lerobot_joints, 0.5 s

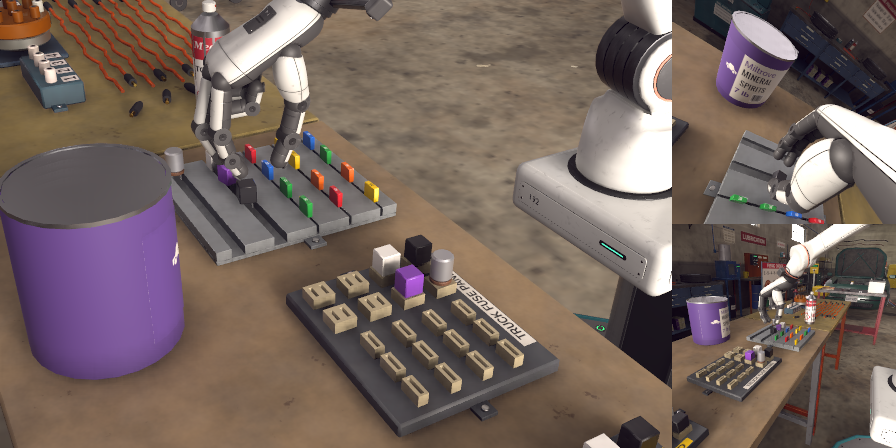R joints 13 3 114 -6 31 -10, 622 -100 74, -1 1 -100, 98 -20 -1, 31, tips 22 41 177, 34 93 178, 9 92 178, -14 57 94, -30 56 84. Torso joints 372. Base. Camera 1001 733 532, -43 -74 -52, -87 50 2
{"j1.pos": 12.6, "j2.pos": 3.2, "j3.pos": 114.3, "j4.pos": -5.9, "j5.pos": 30.5, "j6.pos": -10.2, "grip.pos": 22, "thumb_x.pos": 21.8, "thumb_y.pos": 40.6, "thumb_z.pos": 176.6, "index_x.pos": 33.6, "index_y.pos": 92.6, "index_z.pos": 178.4, "middle_x.pos": 9.2, "middle_y.pos": 92.4, "middle_z.pos": 178.2, "ring_x.pos": -13.9, "ring_y.pos": 57.0, "ring_z.pos": 93.6, "little_x.pos": -29.9, "little_y.pos": 55.7, "little_z.pos": 84.4, "t1.pos": 371.7, "forward.pos": 0.0, "left.pos": 0.0, "turn_left.pos": 0.0}

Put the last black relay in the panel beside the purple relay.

{"j1.pos": 14.9, "j2.pos": 6.1, "j3.pos": 114.8, "j4.pos": -4.1, "j5.pos": 26.0, "j6.pos": -10.9, "grip.pos": 23, "thumb_x.pos": 22.2, "thumb_y.pos": 40.0, "thumb_z.pos": 176.6, "index_x.pos": 33.5, "index_y.pos": 92.6, "index_z.pos": 178.4, "middle_x.pos": 9.2, "middle_y.pos": 92.5, "middle_z.pos": 178.2, "ring_x.pos": -13.6, "ring_y.pos": 56.4, "ring_z.pos": 92.9, "little_x.pos": -29.6, "little_y.pos": 55.8, "little_z.pos": 84.6, "t1.pos": 371.7, "forward.pos": 0.2, "left.pos": 0.0, "turn_left.pos": 0.0}
